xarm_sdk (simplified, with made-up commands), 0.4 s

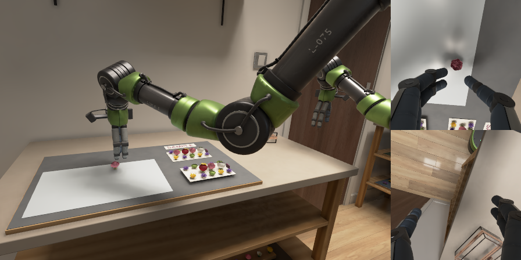R 559 -247 124, -1 0 -100, -42 91 0, 123, tips 0 -71 145, 12 70 146, -12 70 146. L 549 587 70, 0 0 -100, 100 5 0, 29, tips 0 24 146, 12 -23 147, -12 -23 147. Base. Camera -140 607 337, 90 -35 -28, -35 -94 4
right.set_servo_cartesian([558.8, -246.7, 123.7, 179.8, -0.3, -155.2])
right.set_gripper_position(831)
right.move_thumb(0.0, -70.8, 145.4)
right.move_index(11.5, 69.7, 146.5)
right.move_middle(-11.5, 69.7, 146.5)
left.set_servo_cartesian([549.3, 586.6, 69.9, -179.9, 0.0, 92.8])
left.set_gripper_position(197)
left.move_thumb(0.0, 23.6, 145.6)
left.move_index(11.5, -22.5, 146.6)
left.move_middle(-11.5, -22.8, 146.7)
base.move(0.0, 0.0, 0.0)

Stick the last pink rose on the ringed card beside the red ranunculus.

right.set_servo_cartesian([558.9, -246.5, 123.7, 179.8, -0.2, -155.2])
right.set_gripper_position(837)
right.move_thumb(0.0, -71.0, 145.3)
right.move_index(11.5, 70.4, 146.7)
right.move_middle(-11.5, 70.4, 146.7)
left.set_servo_cartesian([549.9, 602.7, 40.4, -179.9, 0.1, 92.8])
left.set_gripper_position(176)
left.move_thumb(0.0, 22.2, 145.4)
left.move_index(11.5, -20.9, 146.3)
left.move_middle(-11.5, -21.2, 146.4)
